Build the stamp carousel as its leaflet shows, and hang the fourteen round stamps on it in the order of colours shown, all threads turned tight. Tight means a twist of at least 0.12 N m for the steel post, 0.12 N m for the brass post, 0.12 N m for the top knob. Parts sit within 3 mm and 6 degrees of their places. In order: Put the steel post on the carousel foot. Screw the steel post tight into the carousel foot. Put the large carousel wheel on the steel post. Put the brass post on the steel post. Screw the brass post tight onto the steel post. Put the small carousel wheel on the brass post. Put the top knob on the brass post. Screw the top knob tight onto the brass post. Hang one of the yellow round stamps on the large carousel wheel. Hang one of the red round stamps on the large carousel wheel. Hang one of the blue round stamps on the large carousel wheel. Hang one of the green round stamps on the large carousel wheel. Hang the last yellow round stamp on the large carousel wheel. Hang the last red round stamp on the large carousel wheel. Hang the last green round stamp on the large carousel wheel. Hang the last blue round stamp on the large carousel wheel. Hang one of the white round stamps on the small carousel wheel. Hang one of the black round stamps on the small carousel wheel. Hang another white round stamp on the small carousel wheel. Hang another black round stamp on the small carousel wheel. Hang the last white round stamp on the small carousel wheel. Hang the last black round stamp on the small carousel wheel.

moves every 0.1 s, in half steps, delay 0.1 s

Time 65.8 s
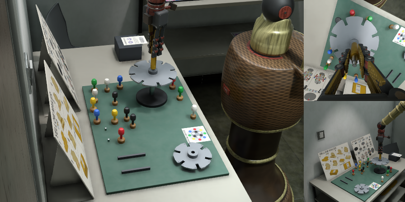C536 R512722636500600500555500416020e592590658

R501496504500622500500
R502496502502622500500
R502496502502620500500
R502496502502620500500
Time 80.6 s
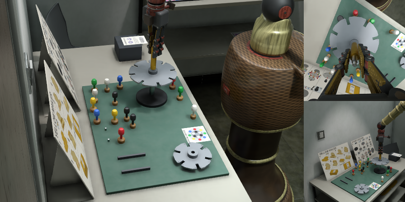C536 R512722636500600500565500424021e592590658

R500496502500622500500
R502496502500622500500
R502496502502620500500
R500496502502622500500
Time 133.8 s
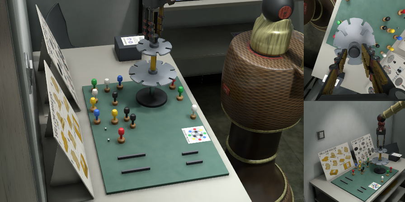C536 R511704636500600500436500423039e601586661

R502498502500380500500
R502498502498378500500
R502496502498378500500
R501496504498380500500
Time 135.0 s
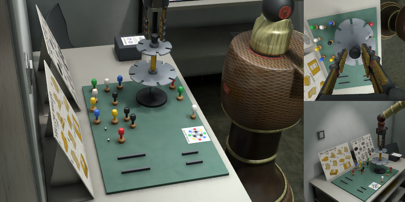C536 R511704637501600500597499523039e600586661

R502498502498378500500
R502496502498378500500
R502496502498382500488
R502496502498402500500
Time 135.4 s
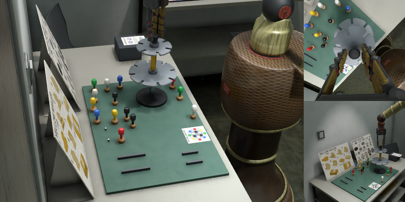C536 R511704637501600500548499588039e600586661

R502498502500426500500
R502498502500458502500
hold
hold
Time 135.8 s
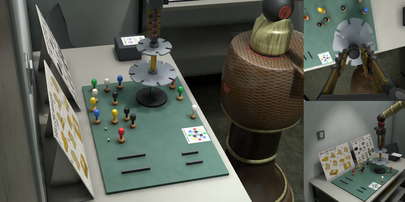C536 R511704636500600501496499600032e600586660

hold
hold
hold
R503496505500524500500
R503496505500552500500
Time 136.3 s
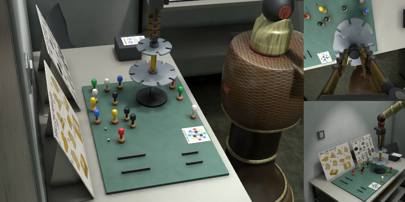C536 R511704636500600500496500600030e601586661

R501496504500584500500
R502496502500606500500
R502496502500618500500
R502496502502622500500
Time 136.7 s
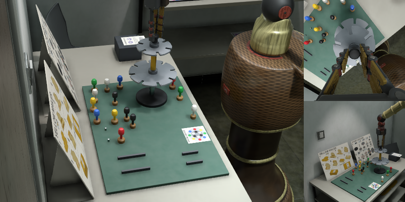C536 R511705636500600500554500584030e601586661

R502496502502622500500
R502496502502622500500
R502496502500620500500
R500496502500620500500
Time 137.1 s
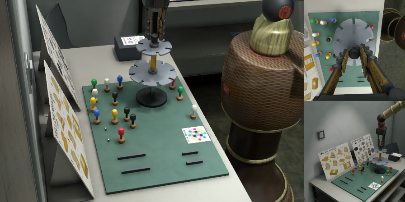C536 R511705637500600501599499517030e600586661

R500496502500620502500
R500496500502622502500
R500496502502622502500
R498496502502622500500
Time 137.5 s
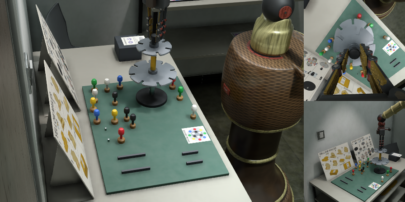C536 R512705637500600500579500438030e600586661

R498496502500620500500
R498496502502620502500
R499496504502620502500
R499496504502622502500
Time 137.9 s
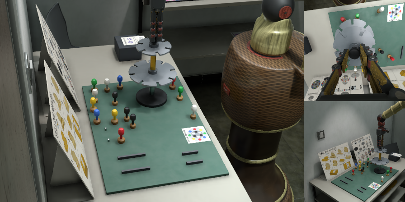C536 R512705636501600500508500400030e600586660

R499496504502622502500
R499496504502622500500
R499496504502620500500
R499496506502620500500
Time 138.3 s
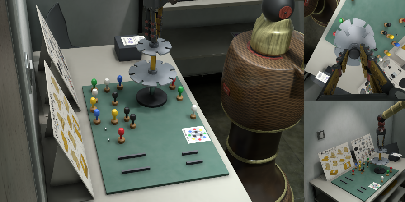C536 R512705636501600500431501428030e600586661

R499496506502620502500
R499496506502622502500
R501496504502622500500
R501494504502620500500
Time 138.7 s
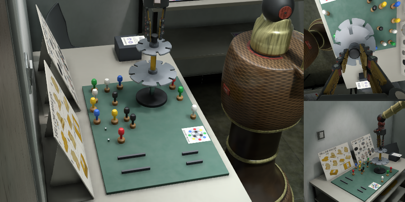C536 R511705636501600500400501502030e600586661

R499494504502620500500
R499494504502618502510
R499494504502600502500
R501494504502574502500
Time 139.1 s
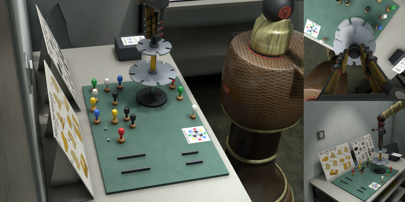C536 R511705636501600500433501574030e600586661

R499494504502542500500
hold
hold
R504498503
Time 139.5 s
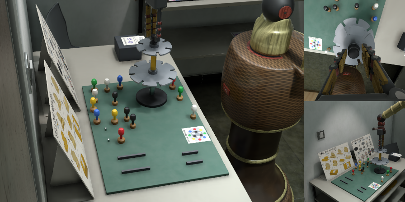C536 R511704636500600500455500589040e600586661

hold
hold
hold
hold
R500498502498476500500
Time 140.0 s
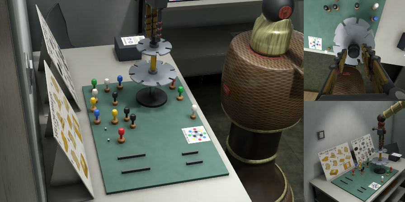C536 R511704636500600501454500589040e600586661

R502498502498448500500
R502496502498416500500
R502496502500394500500
R502496502498382500500
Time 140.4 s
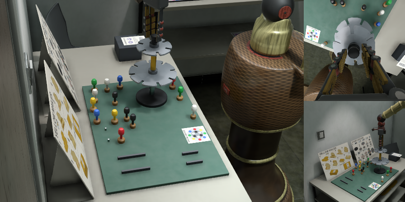C536 R511704636501600500429500570040e600586661

R502498502498380500500
R502498502498380500500
R502496502498378500500
R502496502498378500500
